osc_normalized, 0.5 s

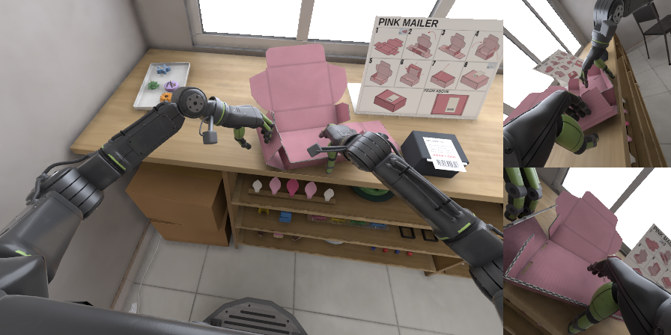R 579 -142 838, 21 3 -98, 97 14 22, 96, tips 15 -12 123, 21 106 124, 4 106 125, -13 107 122, -28 104 102. L 553 61 879, 11 -25 -96, -39 88 -28, 39, tips 15 -21 124, 21 -73 125, 4 -76 125, -13 -74 122, -27 -77 109. Base. Head 8 53. Camera 97 11 1369, 59 8 -80, 14 -99 0

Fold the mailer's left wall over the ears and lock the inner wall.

[0.000, 0.000, 0.000, 0.000, 0.000, 0.000, -1.00, 0.000, 0.000, 0.000, 0.000, 0.000, 0.000, 0.000, 0.000, 0.000, 0.000, 0.000, 0.000, 0.000, 0.000, 0.000, -0.005, -0.001, -0.001, -0.026, -0.018, -0.248, 0.21, -0.003, 0.045, 0.009, 0.001, -0.026, 0.003, 0.000, 0.008, 0.004, 0.000, 0.000, 0.000, 0.000, 0.000, 0.000, 0.000, 0.000, 0.000, 0.000, 0.000]
